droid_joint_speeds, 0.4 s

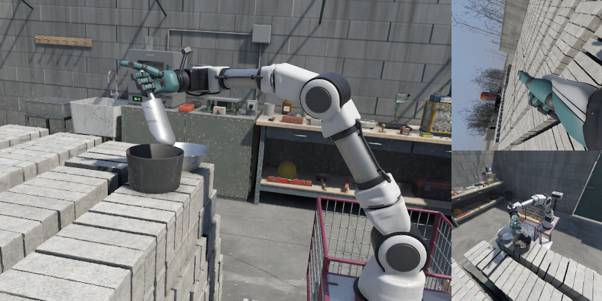R joints 93 27 -21 69 96 75 21, 307 -803 1413, 98 -6 19, 2 -92 -38, 0, tips 70 93 80, 22 42 63, 6 40 54, -12 41 47. Camera 1179 -399 1481, -95 -17 -26, -20 98 7

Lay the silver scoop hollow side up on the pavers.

[0.04, 0.09, 0.05, 0.08, 0.04, 0.13, -0.12, 1.00, 0.000, 0.000, 0.000, 0.000, 0.000, 0.000, 0.000, 0.000, 0.000, 0.000, 0.000, 0.000]
